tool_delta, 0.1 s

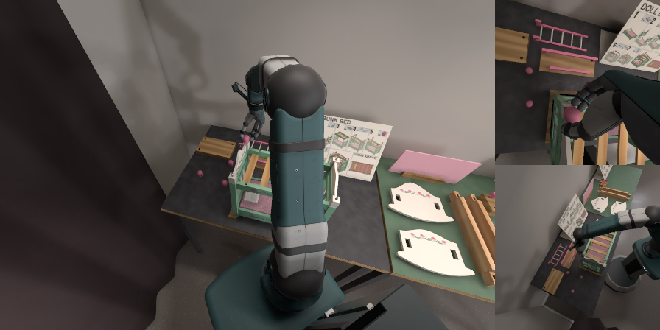R -3 555 616, -47 80 -37, 63 60 49, 33, tips 15 23 125, 21 71 126, 4 70 125. Base. Camera 895, 0 77 64, 100 0 0

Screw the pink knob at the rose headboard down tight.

R500500500500498496499t500500500i500500500m500501500 B500500500
